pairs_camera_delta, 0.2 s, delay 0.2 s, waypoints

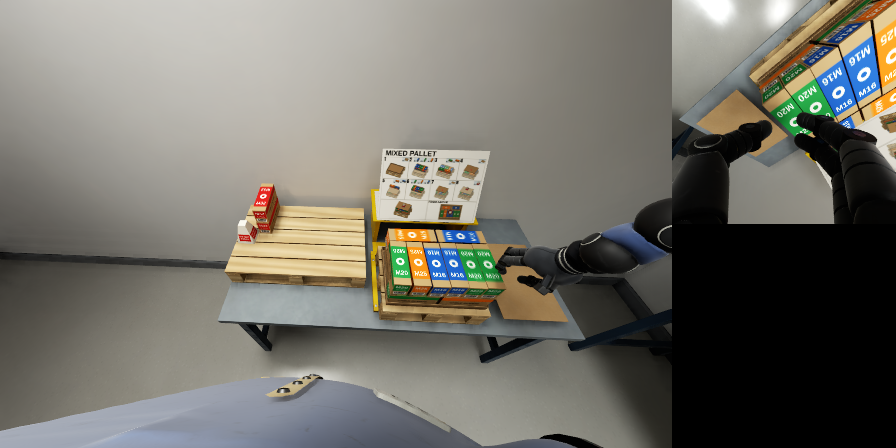R 524 143 690, 5 34 94, -73 -63 26, 30, tips 0 -27 176, 15 25 178, -15 25 178. Base. Camera 994, -1 -65 -76

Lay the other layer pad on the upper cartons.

position x=+0 y=+0 z=+1 grip=-1 thumb thumb_x=+0 thumb_y=+1 thumb_z=+0 index index_x=+0 index_y=+0 index_z=+0 middle middle_x=+0 middle_y=+0 middle_z=+0 | base forward=+3 left=-77 turn_left=-1.4
